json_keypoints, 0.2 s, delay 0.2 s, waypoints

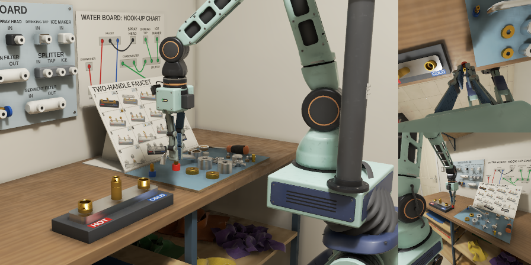R 398 121 119, 0 -1 -100, 5 -100 1, 8. Base. Camera -403 1182 467, 55 -81 -21, -82 -57 1
{"arm": {"points": [398.9, 122.5, 238.8, 397.7, 135.2, 118.7, 399.0, 107.1, 119.0]}, "base": [0.0, 0.0, 0.000]}

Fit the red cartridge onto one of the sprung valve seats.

{"arm": {"points": [408.8, 213.2, 258.9, 407.7, 222.9, 138.8, 408.8, 202.7, 138.9]}, "base": [0.6, 0.5, 0.000]}
